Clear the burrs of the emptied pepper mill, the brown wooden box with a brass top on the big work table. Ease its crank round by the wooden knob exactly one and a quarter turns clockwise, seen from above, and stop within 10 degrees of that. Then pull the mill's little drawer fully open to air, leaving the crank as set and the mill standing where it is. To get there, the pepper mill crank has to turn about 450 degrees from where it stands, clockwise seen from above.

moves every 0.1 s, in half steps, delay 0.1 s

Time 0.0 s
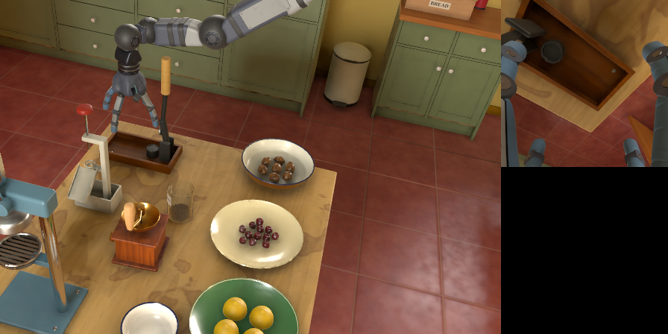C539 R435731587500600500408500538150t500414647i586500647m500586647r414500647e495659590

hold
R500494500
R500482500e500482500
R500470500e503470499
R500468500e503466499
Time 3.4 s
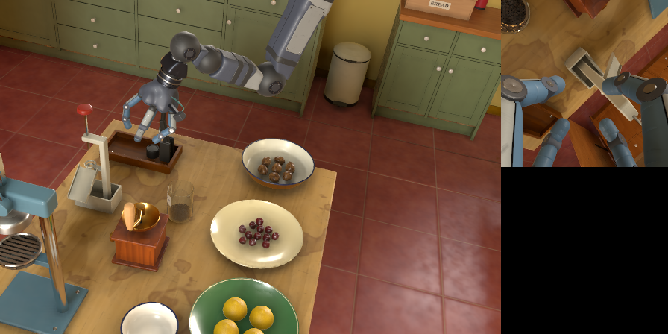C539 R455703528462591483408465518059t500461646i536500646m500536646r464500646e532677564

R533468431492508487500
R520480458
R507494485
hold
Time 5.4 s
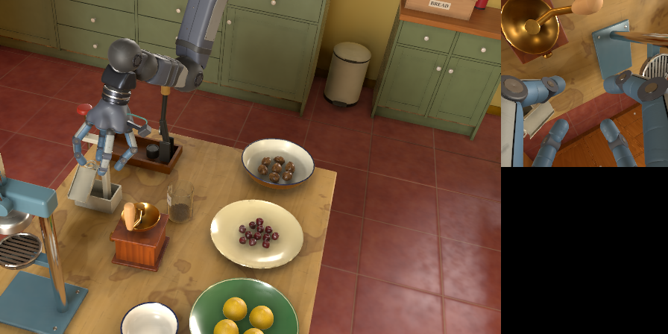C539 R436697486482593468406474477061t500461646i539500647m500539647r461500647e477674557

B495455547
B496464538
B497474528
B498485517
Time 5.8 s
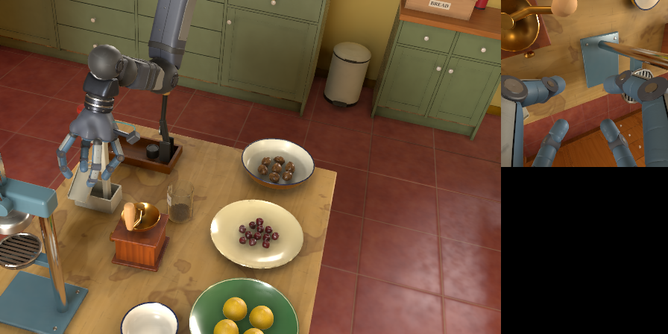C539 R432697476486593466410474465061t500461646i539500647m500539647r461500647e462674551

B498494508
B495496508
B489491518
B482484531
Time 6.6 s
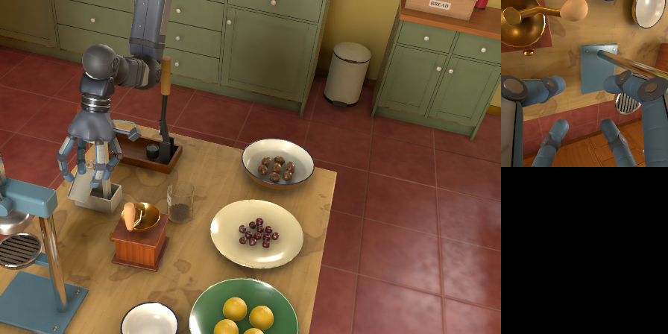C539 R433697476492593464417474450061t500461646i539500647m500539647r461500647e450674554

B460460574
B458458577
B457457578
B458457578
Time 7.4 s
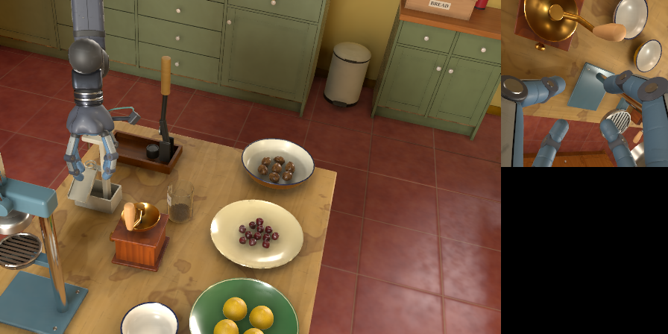C539 R434697481508593464447474419061t500461646i539500647m500539647r461500647e417674558

B474475547
B480481537
B486487526
B492493514
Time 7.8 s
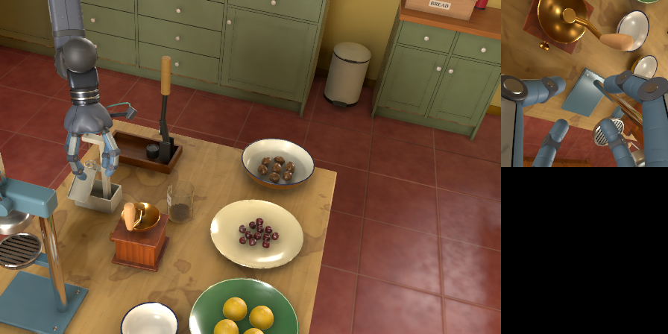C539 R434697482513593466458474413061t500461646i539500647m500539647r461500647e406674557

B497496507
B497493510
B493486520
B487477533
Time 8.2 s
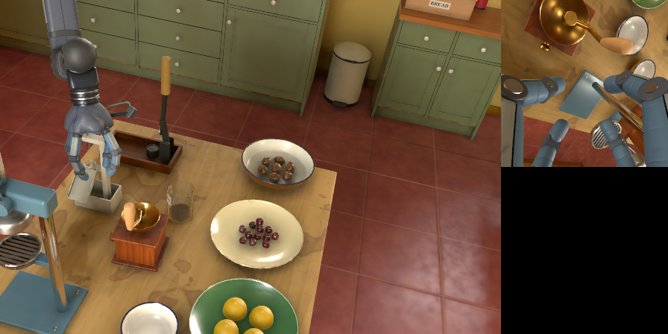C539 R435697482515593466461474412061t500461646i539500647m500539647r461500647e404674555

B483469544
B481462554
B479456562
B477451568
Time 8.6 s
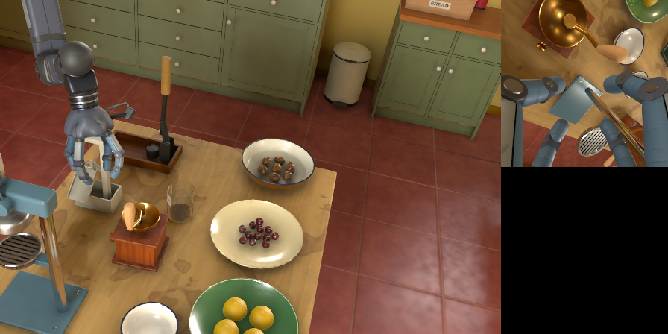C539 R437697479519593468474474407061t500461646i539500647m500539647r461500647e397674548

B475448573
B474445577
B474443580
B474443580
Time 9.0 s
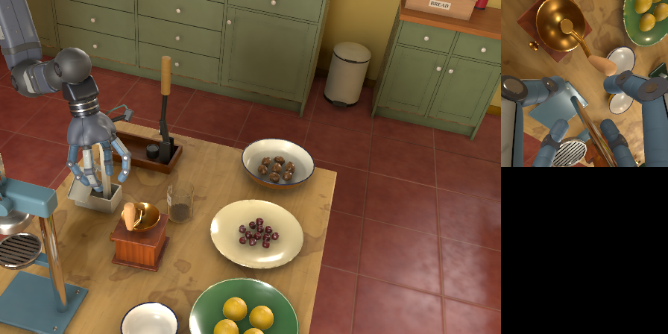C539 R442697474525593473495474404061t500461646i539500647m500539647r461500647e387674534

B475445578
B476447574
B477451569
B479456563
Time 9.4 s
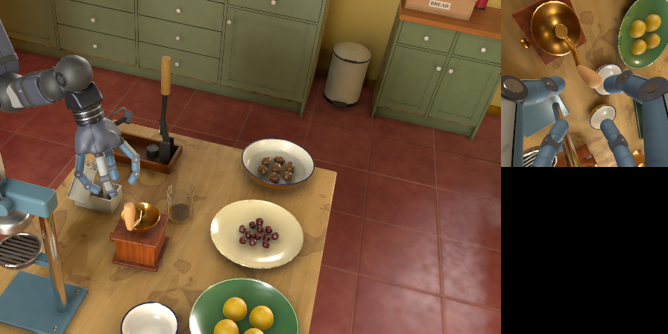C539 R448697471531593480517474405061t500461646i539500647m500539647r461500647e381674516

B481462555
B484468546
B487475535
B491483524
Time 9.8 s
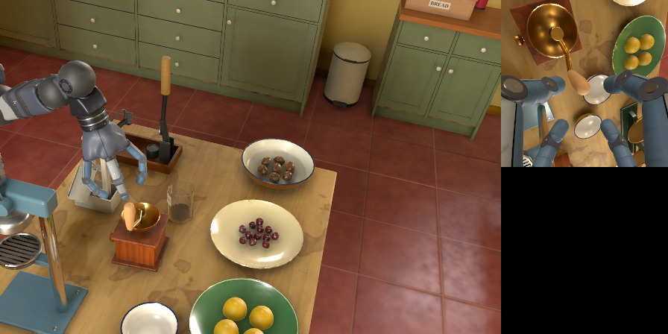C539 R452697470534593485532474409061t500461646i539500647m500539647r461500647e379674503

B495491513
hold
hold
hold
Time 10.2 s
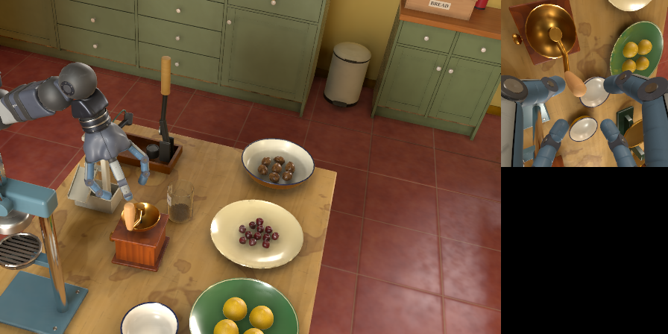C539 R453697469534593486535474410061t500461646i539500647m500539647r461500647e379674498

hold
hold
R501512496t500503500i496500500m500496500r504500500
R505528491501502503500t500506500i493500500m500493500r507500500
R505540491t500509500i490500500m500490500r510500500
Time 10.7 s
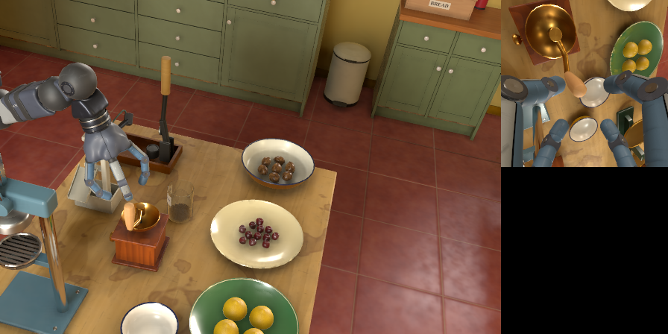C539 R453698469534593486535474410060t500462646i538500647m500538647r462500647e379674499

R507546492501502503500t500511500i488500500m500488500r512500500
R504550493t500511500i488500500m500488500r512500500
R506548494501500503500t500502500i496500499m500496499r504500499
R505542497t500506498i490500496m500490496r510500496
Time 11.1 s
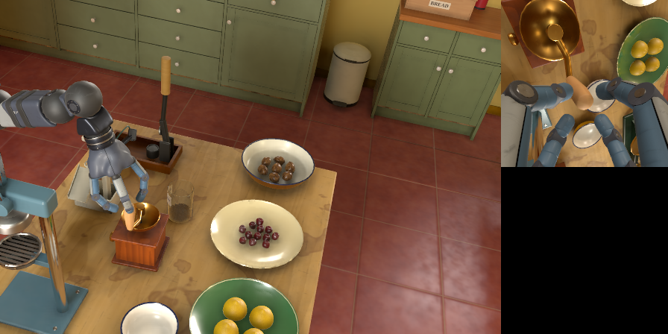C539 R455707467532594487534476409036t500474646i526500647m500526647r474500647e378675499

R504532499t500502500i497500500m500498500r503500500
R502518501t500501500i499500500m500499500r501500500
Rt500503499i494500498m500495498r505500498
R500500500t500510496i485500493m500485493r515500493
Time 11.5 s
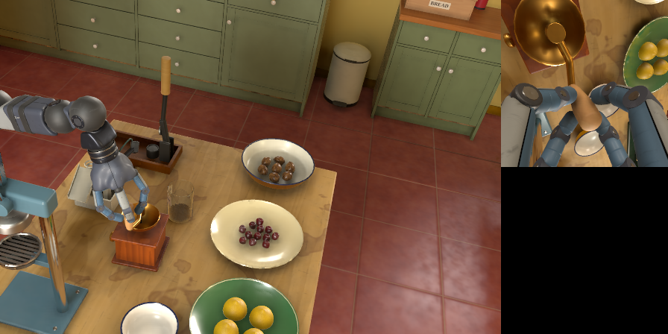C539 R455714467531594487535476409028t500477646i521500646m500521646r479500646e377675499

Rt500512495i483500492m500483492r517500492
Rm500487494
hold
Rt500507497i489500495m500491496r511500495
R498500499t500502499i496500499m500497499r504500499
Rt500500499i499500500m500499500r501500500
Rt500501500i499500500m500499500r501500500
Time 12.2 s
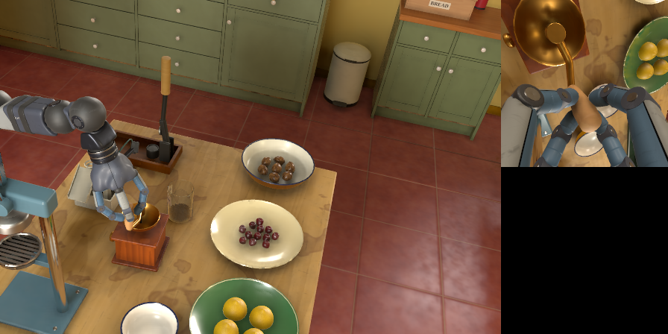C539 R455715467531594487535476409021t500480645i518500645m500517644r482500645e377675499

Ri499500499m500499499r501500499
Rt500501500m500499499
hold
R497502501t500502499i498500499m500498499
R493500502i497500499
R486500504r502500499
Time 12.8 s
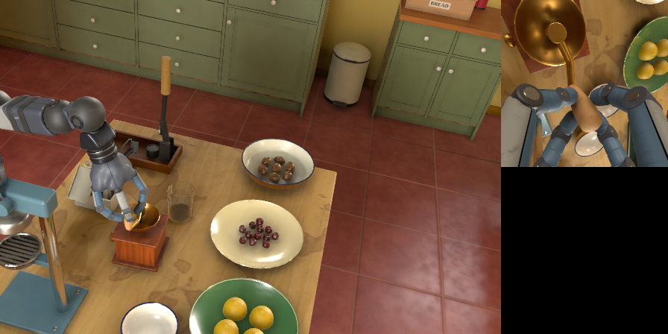C539 R455715467531594487535476409023t500479645i519500645m500518644r481500645e376676499

R479502506499500497500t500502499m500497499
R473502510i497499499r503500499
R470500515t500503499
R469500517498500499500i496497498
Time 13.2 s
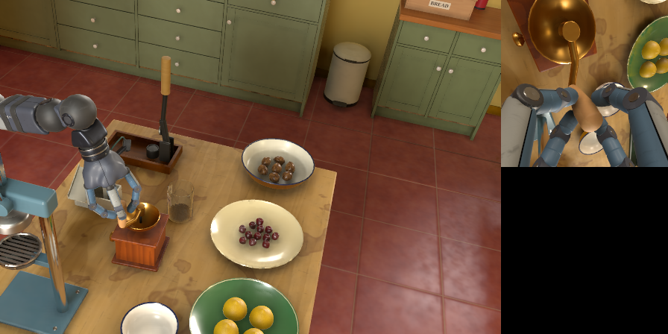C539 R450715469532594487534475409022t500479645i519502645m498518644r482499644e372677501

R473502518499498497500m502496499r503502500
R480502516i495496498m503496499
R488500511i494495497m504496498r502503499
Ri494494497m505497498
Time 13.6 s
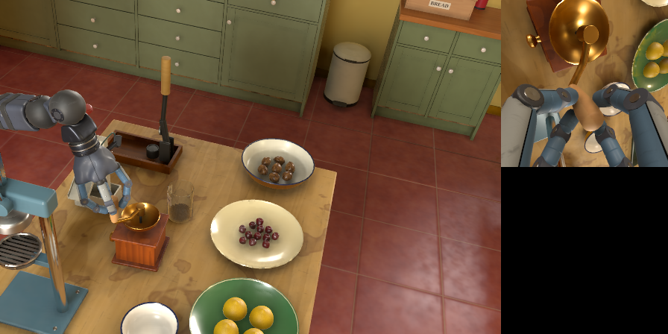C539 R445715472534593486534474410021t500480645i520504646m497517644r483498645e366679504

Rt500503498r502504499
Ri493493496m506497498
R499500502500498500500t500504498i493492497m507497499
R496500507i493492496
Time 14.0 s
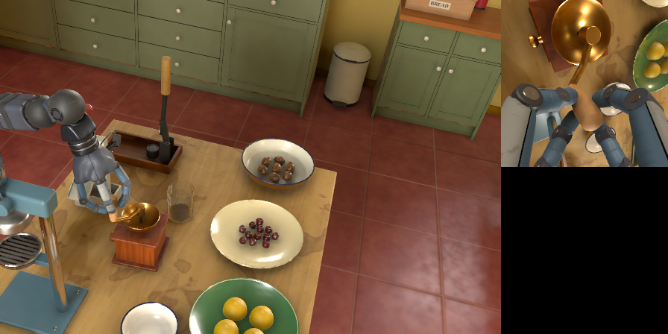C539 R445715472533593487534475410021t500479645i519503645m497516643r483501644e366679504

R489500515498496499500i493491496m507497499
R484500524498494499500t500505498i493491496
R481500532501492498500i492491496r502502499
R481502538501490498500
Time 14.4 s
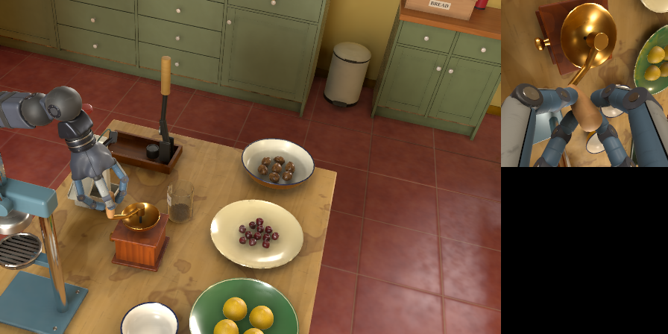C539 R443715476534593487537474411022t500479645i519501645m501517644r482500645e363680505

R484502543498488499500t500505498i492493496
R489502547500488500500m504495498
R494500549500486500500m504495498
R503500549500484500500m504494498r504503499
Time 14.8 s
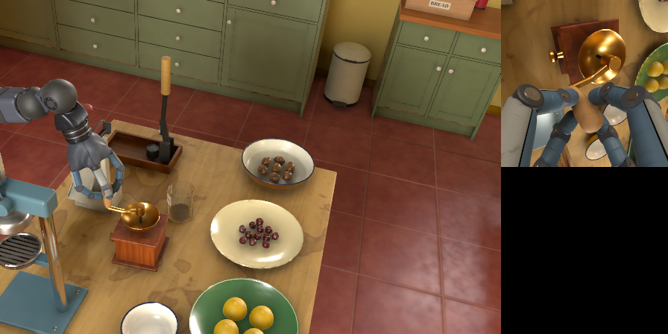C539 R440715485536593490543474414022t500481645i518498645m500518645r481499645e358681508

R510500547500484500500
R517502545500486500500i492496496m505493497
R524500544500486500500i492498497
R531500540502486501500t500502499m507492496r505505498
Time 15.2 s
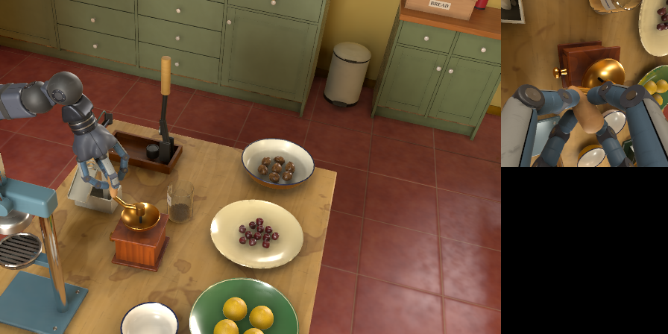C539 R442715494537593493552473419021t500481644i518497645m497518645r481497645e357681509

R536500537502486501500i492498496r505506498
R541500530500488500500i492498496m509492496r505508498
R544500525500490500500t500502499i491498496m510492497
R548500520500492500500r505509498
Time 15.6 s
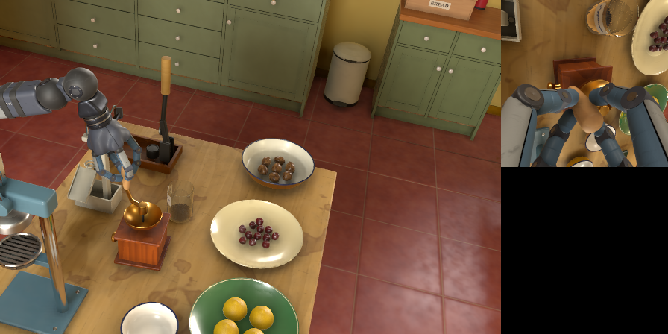C539 R449715501536593496559474423020t500481645i518500645m496517643r482497645e363680510

R550500514501494503500m511492497
R549500506i491497495m511492497r505510498
R549500499499498502500m511492496
R549500493499500504500i490499495
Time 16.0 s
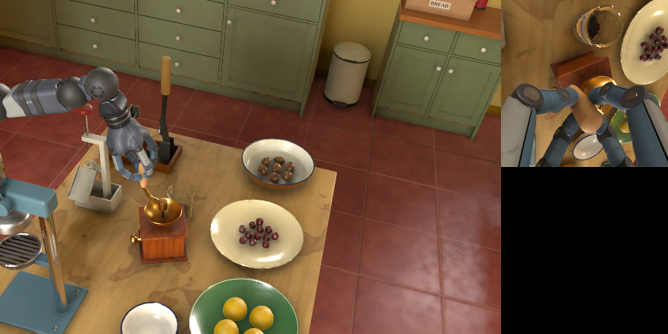C539 R459715504534594498561476425021t500479645i518498645m500516644r483504644e373678509

R549498487501502504500r504503498
R545498477501504503500i492500496m505494497
R543500472499504502500t500505499r504502498
R538498468499506502500m502495498r504500498
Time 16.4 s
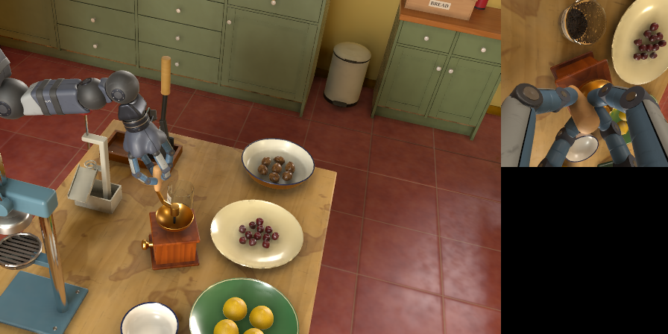C539 R469715501531595498561478424019t500479645i517499644m508514643r483507644e384673508

R533498464499508502500i493500497m500496498r504499498
R528500459499508502500t500505498i493501497m499496498r504498498
R523500455499508502500m498497498r504497498
R515500454499510502500m497497499r504496499
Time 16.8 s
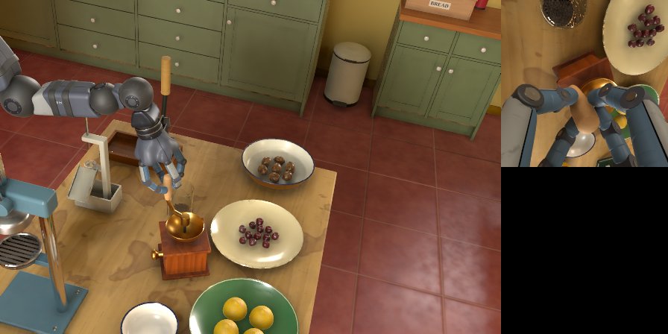C539 R476715493529596496557479421019t500479646i517499644m508514643r483507644e392669505

R509500453500510500500m496498499
R502500450500510500500t500506497i493502497m495498499r504495498
R494500449500510500500m493498499r504494498
R487500451500512500500i493503497m493498499r503493498
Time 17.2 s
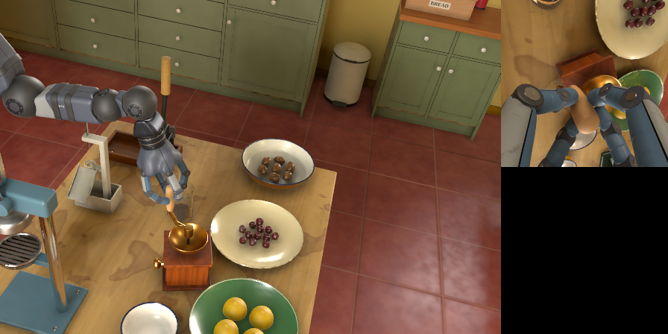C539 R477715483528596494552480417019t500480645i517498644m508515643r483506644e395666501

R482500454500512500500m492499499r503492498
R475500456500510500500m492499499r503491498
R470500458499510497500i494504497m491499499r503490498
R466500463499510497500m491498499
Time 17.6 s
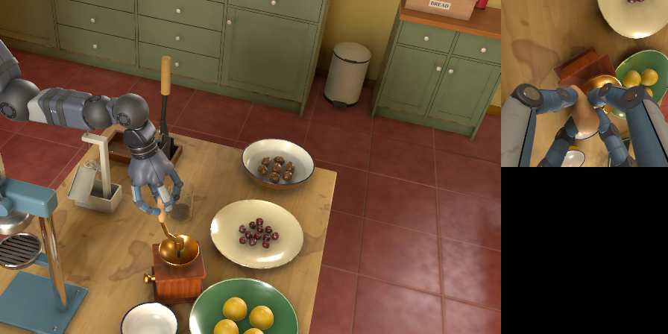C539 R473715474528596492545480413021t500479645i517498644m503516643r483506644e393667498

R461500470499510497500t500507497m491498499r503489498
R457500477499510497500i494504498m493497499r504489498
R454500481499510497500r504488498
R451500488499508497500r505489497
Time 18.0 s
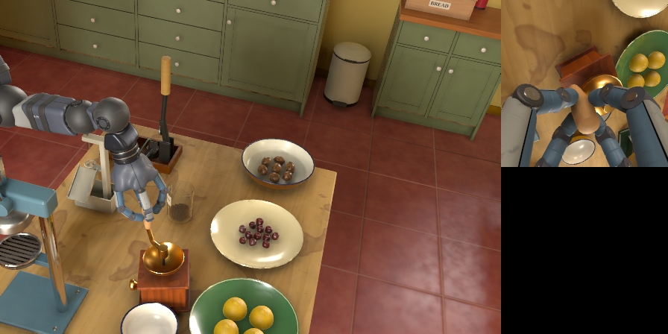C539 R465715468529595489539478411021t500480645i518499645m496517644r482501644e386671497

R451500494499506496500i493504497r505491498
R451502501m498495498
R453502508499502497500t500504498m499494497r505498498
R453502514499502497500t500502499m500492496r504500498
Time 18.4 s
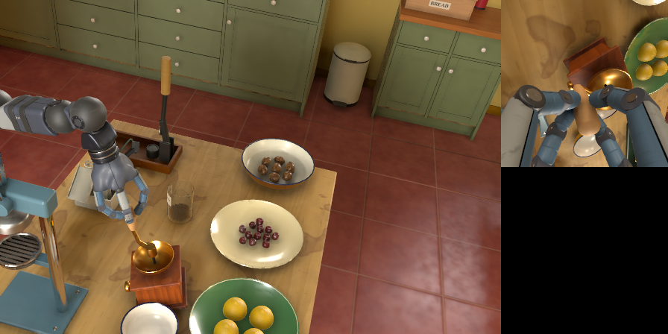C539 R455715467532594487535476410021t500483644i517501644m495520645r482492644e377675499

R455500521499500497500r504502498
R460500527499498497500t500501499i495501497m501491495r504503498
R464500532499496497500m502490495r504504498
R467500536500494500500t500500499i496501498m502490495r504504499
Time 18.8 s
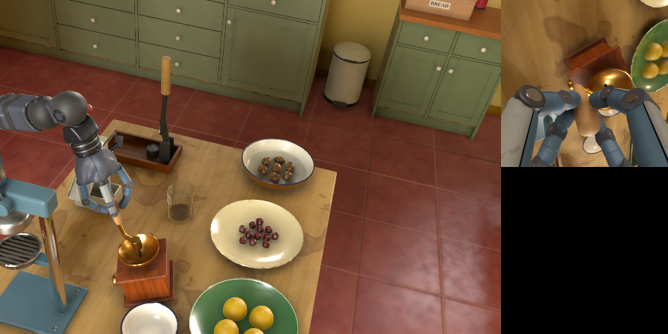C539 R446715472534593486535474410021t500483644i517502644m495520645r483493644e367679503

R474500540500492500500t500499500m503489495r504505499
R479500544501490498500t500499501i496500498m504488495r504506499
R483500545501490498500m504488494r503507499
R490500543500490500500t500499501m505487494r503508499
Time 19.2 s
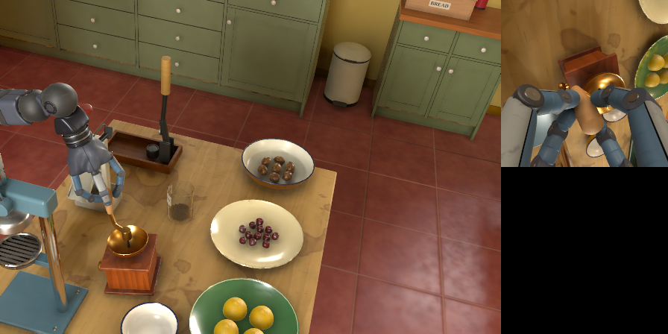C539 R440715480536593489540474412022t500482644i519502645m496520645r484493643e360680507

R498500537500490500500i494499497m505486493r502509500
R501500528500492500500i493500497m505486493r501509500
R501500522500494500500m505485493r500510501
Ri492499496r500511500
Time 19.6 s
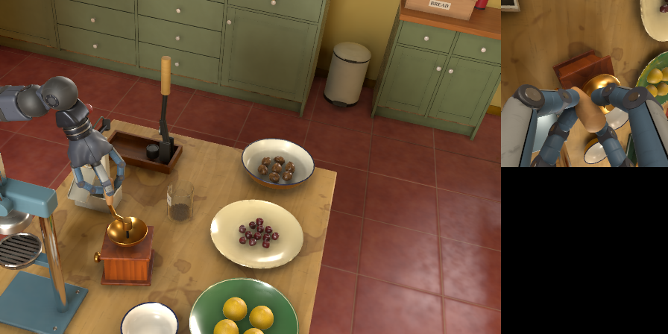C539 R440715487536593490546474415022t500481645i520501646m498519645r485494643e357681509

R501498504501498498500i491499496m505484492r499509501
Ri490500495m505485492r500509500
R499500502
Ri489502495
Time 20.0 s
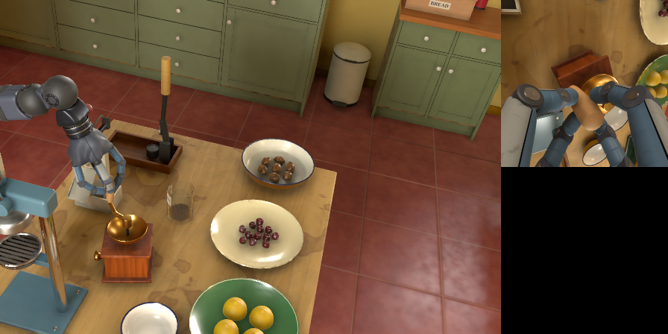C539 R440715488536593491547474416020t500480645i520498645m498516644r483504644e356681509

Rt500502500m506487493r500497500
Ri489503495m507488493r499495501
R499500497t500498500i493503495m507492494r495495501
R500498494t500493500i499503496m507498495r489496501
R499498491t500489500i503503497m508503497r487497501
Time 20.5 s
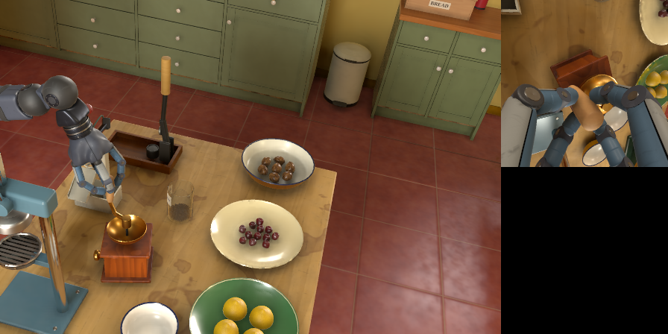C539 R440715488536593491547474416021t500479645i520499645m498516644r482502645e356681509

R499496489t500490501i504503498m508506499r490499501
R499492489t500495501i505503500m505508501r495500501
R499490491t500499501i507501502m498511504
R499480496i506499504m495509505r499500501
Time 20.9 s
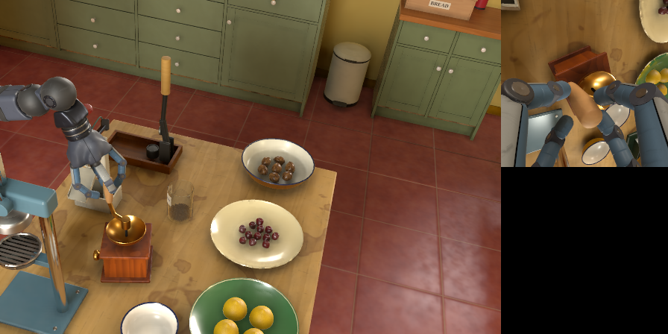C539 R440714486537593491547474416037t500468646i524502643m506521642r470500646e357681509

R501468498i505498503m494507504
R503456497
R504446495
R513454485501508503500
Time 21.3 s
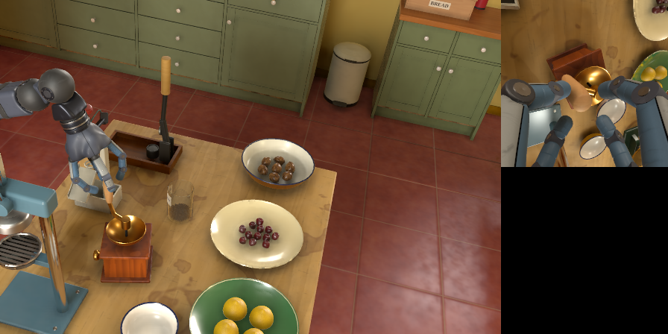C539 R440708485537593491547473416046t500469647i531500646m500530646r469500647e360681508

R526474473505518504500
R532488466509526505500
R530496466509530505500
R529504470509530505500
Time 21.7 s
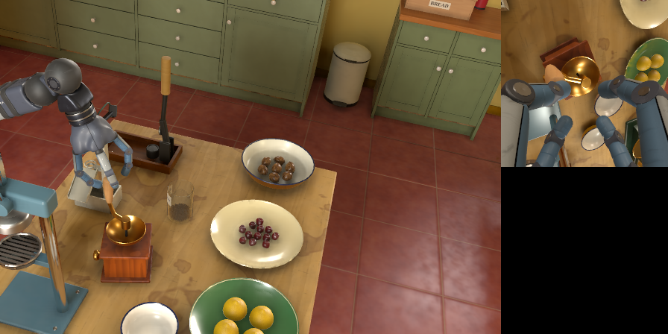C539 R444701480534594490537477410046t500469647i531500646m500531647r469500647e370678504

R529510470509530505500
R526516471509528505500
R523522474507524504500
R514520484506516502500
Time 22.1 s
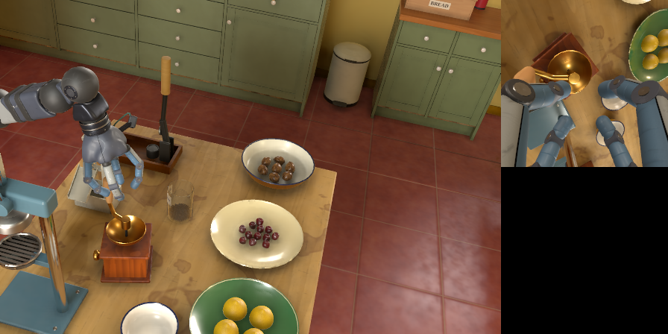C539 R450703474528596490517485403046t500469647i531500646m500531647r469500647e378675500

R507508492502508501500
hold
hold
R499502502m500499500r501500500
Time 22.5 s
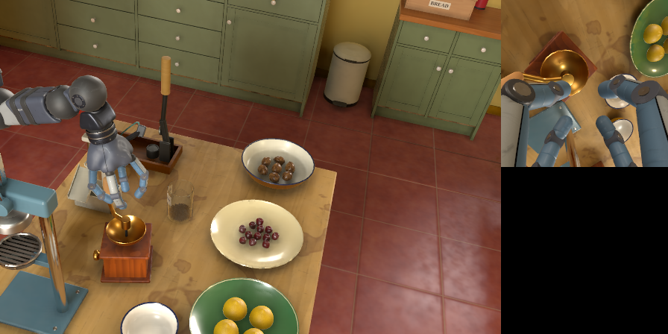C539 R452705471525596490509487401046t500469647i531500646m500531647r469500647e380674499

R501514503501500503500t500504500i497500500m500496500r504500500
R501528504503500505500t500505500i496500500m500495500r505500500
R501538504504500508500t500505500i495500500m500495500r505500500
R500546506504500512500t500504500i496500500r504500500
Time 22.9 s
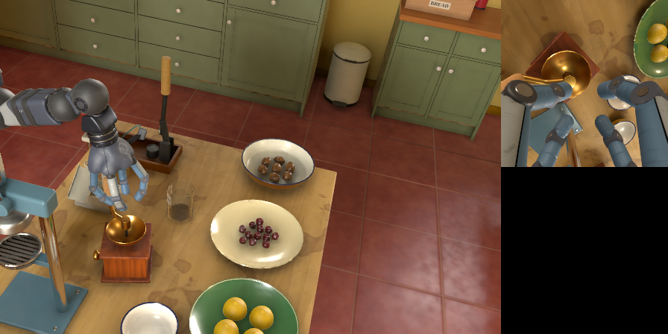C539 R452708472524597491510488401040t500472647i529500646m500528647r472500647e380674499

R503550505506502515500t500504499i495500498m500494498r506500498
R504552501506502515500t500501500i499500500m500499500r501500500
R502550501506502515500i499500500
R500548500506502513500i500500501
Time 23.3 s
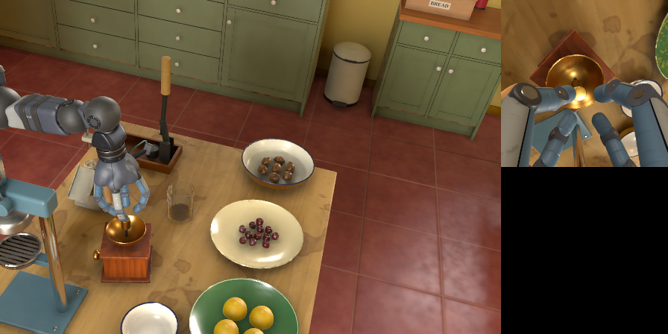C539 R452719473514599495510493401031t500476646i524500645m500523646r477500646e383673498

R502540501504502508500
R500532500501502504500
R500518500
hold
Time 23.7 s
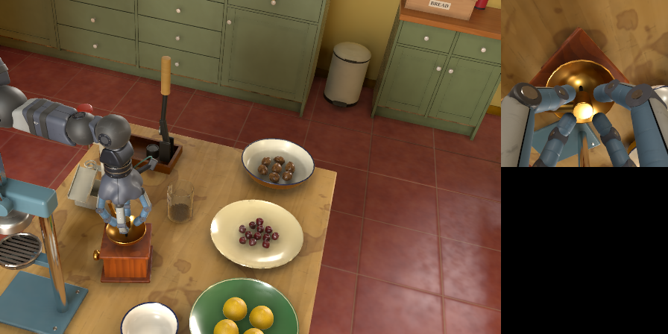C539 R452728473507600497509497400033t500475647i524500646m500524647r476500647e385671497

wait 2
Rt500502500i499500500m500498500r502500500
R500502500t500505500i495500500m500495500r505500500
hold
Rt500505500i495500500m500495500r505500500
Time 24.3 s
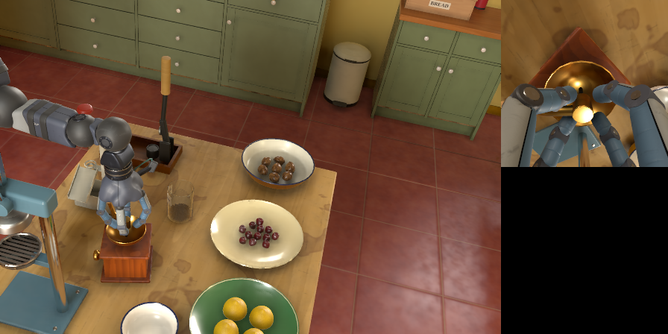C539 R452729473507600497508497400027t500478647i522500647m500522647r478500647e385671497

Rt500501500i495500500m500495500r505500500
Rt500499500i495500500m500495500r505500500
Rt500508496i490500495m500490495r510500495
R502498501t500517492i480500488m500480488r521500488
